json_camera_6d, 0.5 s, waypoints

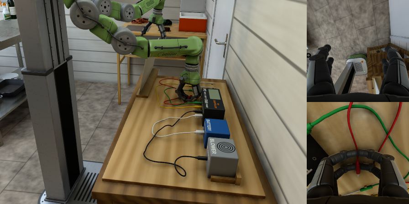R 158 -6 1216, -6 91 41, -83 -27 48, 0, tips 18 -7 132, 18 6 132, -18 11 130, -18 -11 130. L 1 -436 1722, -15 81 57, 91 34 -25, 126, tips 18 74 147, 18 -74 147, -18 -74 147, -18 74 147. Base. Camera 535, 3 -90 -44
{"right": {"position": [0.158, -0.006, 1.216], "rotation": [-0.547, 0.313, -0.776, -0.835, -0.270, 0.480], "gripper": 0.000, "thumb": [0.018, -0.007, 0.132], "index": [0.018, 0.006, 0.132], "middle": [-0.018, 0.011, 0.130], "ring": [-0.018, -0.011, 0.130]}, "left": {"position": [0.001, -0.436, 1.722], "rotation": [0.397, -0.476, 0.785, 0.906, 0.341, -0.251], "gripper": 0.126, "thumb": [0.018, 0.074, 0.147], "index": [0.018, -0.074, 0.147], "middle": [-0.018, -0.074, 0.147], "ring": [-0.018, 0.074, 0.147]}, "base": [0.000, 0.000, 0.000]}

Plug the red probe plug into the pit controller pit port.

{"right": {"position": [0.158, -0.012, 1.214], "rotation": [-0.548, 0.314, -0.776, -0.835, -0.270, 0.480], "gripper": 0.000, "thumb": [0.018, 0.008, 0.121], "index": [0.018, -0.017, 0.114], "middle": [-0.018, -0.010, 0.117], "ring": [-0.018, 0.009, 0.117]}, "left": {"position": [0.001, -0.436, 1.722], "rotation": [0.397, -0.476, 0.785, 0.906, 0.341, -0.251], "gripper": 0.126, "thumb": [0.018, 0.074, 0.147], "index": [0.018, -0.074, 0.147], "middle": [-0.018, -0.074, 0.147], "ring": [-0.018, 0.074, 0.147]}, "base": [0.000, 0.000, 0.000]}
